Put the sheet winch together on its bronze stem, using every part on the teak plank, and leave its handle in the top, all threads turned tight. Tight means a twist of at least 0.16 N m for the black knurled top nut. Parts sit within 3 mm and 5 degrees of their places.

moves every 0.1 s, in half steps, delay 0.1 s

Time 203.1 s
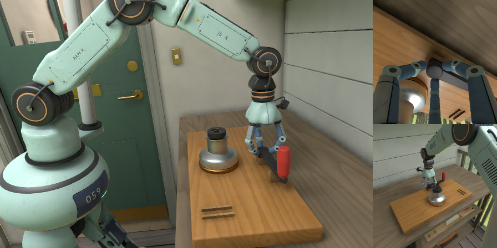C520 R547583402501600500501500400034t500475646i521512645m479512645e471478405

Ri504502501
R500500500t500504499i495497499m505498499
Rt500522490i474485485m526485485
Rt500535479i460477467m540477467
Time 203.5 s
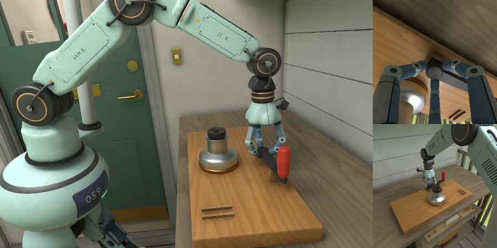C520 R547583402501600500501500400028t500477645i519511645m482511645e471478405

Rt500535476i459477461m540477461
Ri460477462
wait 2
R500478500
R500454500
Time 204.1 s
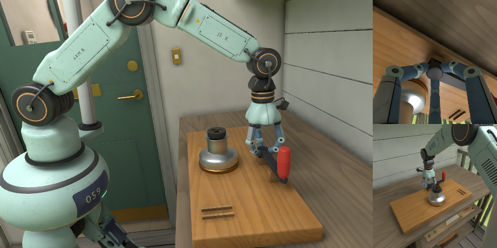C520 R547583402501600500501500400023t500480644i517510644m484510644e471478405

R498430500
R492418502498500500500
R476408505496500500500t500532478m539476461
R456412508494500500500
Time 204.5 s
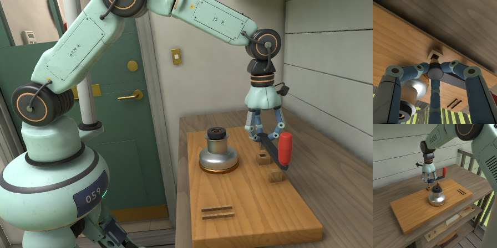C520 R547570402501600500501500400023t500481643i517510644m484511644e467472405

R432428511494500500500
R414450512494500500500
R405470513492500502500
R403480515
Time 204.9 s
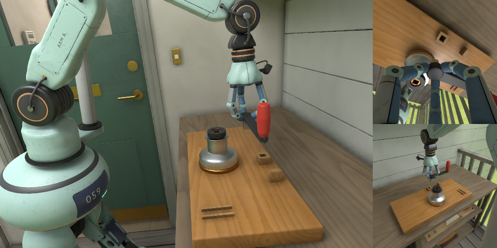C520 R533555405502600496501496400023t500481643i517510644m484510644e453458407

R419488514496500502500
R442492509496500500500
R470496503
hold
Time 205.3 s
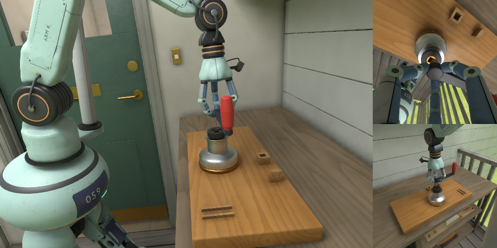C520 R516552407502600493501493400023t500481643i517510644m484510644e438449408

R500500500
hold
R500502500
R500512500500500502500
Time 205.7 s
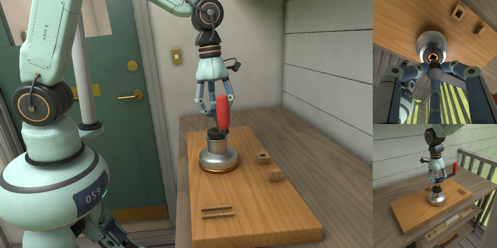C520 R515552407502600493501493400023t500481643i517510644m484510644e438448408

R500524500502502502500t500532479i460477461
R500528500
R500526500
R500526500
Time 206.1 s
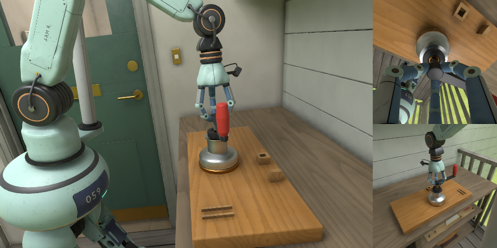C520 R515556407501600494500494400023t500481643i517510644m484510644e440450408

R500526500
R500522500
R500518500
R500512500
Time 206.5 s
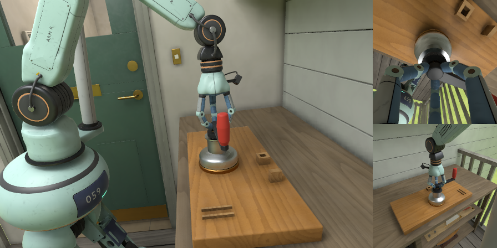C520 R515562407501600494500494400023t500481643i517510644m484510644e443451408

hold
R500502500
hold
Rt500525486i467481473m533480473
Rt500509496i487493493m513492493
Rt500499500i501500500m499500500
Rt500497500i502501500m498501500
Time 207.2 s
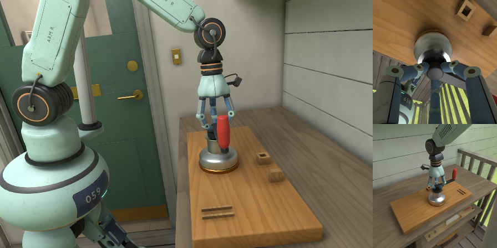C520 R515563407501600494500494400024t500480644i517510644m483511644e443452408

Rt500497500
hold
hold
Rt500501500
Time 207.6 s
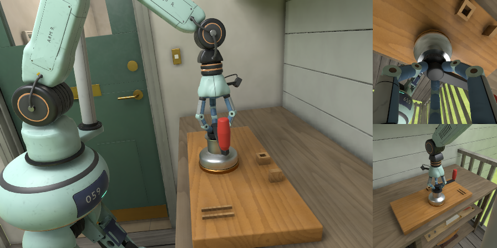C520 R515563407501600494500494400030t500477644i520512645m481512645e443452408

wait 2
R500474500500500498500t500487502i514508501m486508501
R494446500502500496500t500477502i525514501m474514501
R470424501503500486500t500478502i522512501m478512501
R446416501505500476500i511506501m489506501
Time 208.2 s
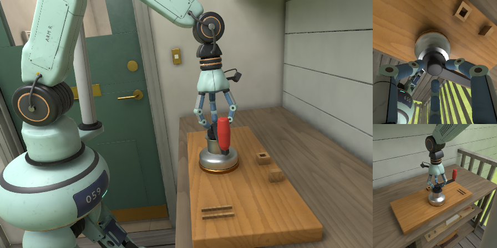C520 R515558407502600494500494400055t500466646i531518646m470518646e440450408

R422420500505498470500
R410430500504498468500t500498500
R420446502505500476500
R444464501503500486500
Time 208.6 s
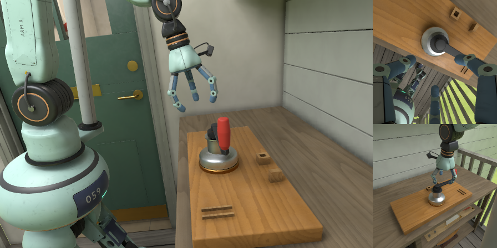C520 R500541408524597497500497400080t500453646i542524647m458524647e409439407

R472482501502500494500
hold
R500500500
hold
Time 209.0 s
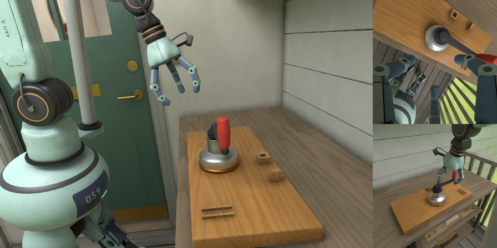C520 R492536408531595499500499400080t500453646i542524647m458524647e395438407

hold
hold
hold
hold
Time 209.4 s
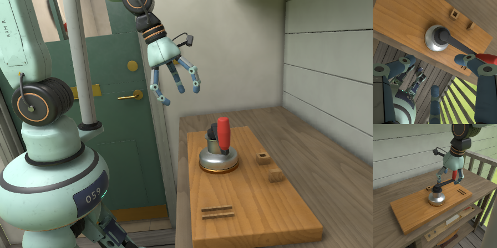C520 R492536408531595499500499400080t500453646i542524647m458524647e395438407

hold
hold
hold
hold
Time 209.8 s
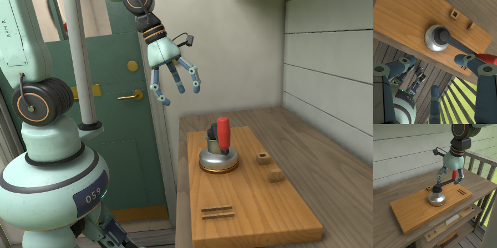C520 R492536408530595499500499400080t500453646i542524647m458524647e395438407

done
